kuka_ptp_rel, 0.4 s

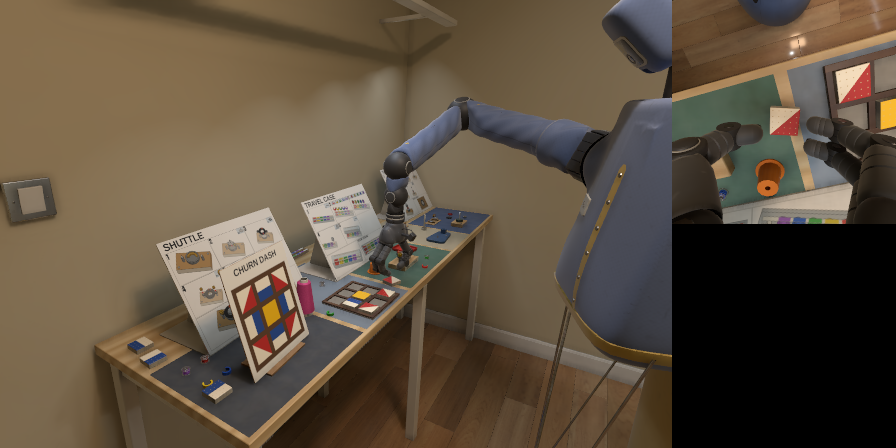R joints 112 54 -126 124 -68 0 103, 610 -329 45, 1 1 -100, 60 80 1, 49, tips 0 -37 160, 15 35 161, -15 35 161. Torso joints 646. Base. Camera 465 905 579, 26 -92 -29, -96 -27 0

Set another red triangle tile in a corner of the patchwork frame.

PTP_REL {A1 0.10, A2 -0.34, A3 -0.89, A4 -0.17, A5 0.80, A6 -0.25, A7 -0.03}
GRIP(49.4)
